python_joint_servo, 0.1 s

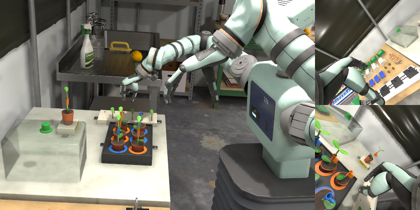R joints 56 94 -50 119 82 -70 78, 496 -363 151, 2 -1 -100, 99 -13 2, 9, tips 13 24 105, 13 54 106, 6 37 62. L joints 112 97 -56 113 139 -116 84, 409 302 434, 0 0 -100, -100 0 0, 81, tips 13 10 103, 18 -89 104, 3 -90 105. Torso joints 240. Base. Camera 584 955 704, -14 -91 -40, -99 13 7
right.servo_j([0.976, 1.638, -0.874, 2.073, 1.426, -1.216, 1.362])
right.gripper.move(0.009)
right.move_thumb(0.013, 0.024, 0.105)
right.move_index(0.013, 0.054, 0.106)
right.move_middle(0.006, 0.037, 0.062)
left.servo_j([1.947, 1.694, -0.975, 1.969, 2.434, -2.025, 1.468])
left.gripper.move(0.081)
left.move_thumb(0.013, 0.010, 0.103)
left.move_index(0.018, -0.089, 0.104)
left.move_middle(0.003, -0.090, 0.105)
torso.move(0.240)
base.move(0.000, 0.000, 0.000)

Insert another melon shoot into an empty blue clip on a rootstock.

right.servo_j([0.859, 1.740, -0.882, 2.025, 1.422, -0.996, 1.170])
right.move_index(0.013, 0.055, 0.106)
left.servo_j([1.947, 1.693, -0.976, 1.969, 2.433, -2.026, 1.469])
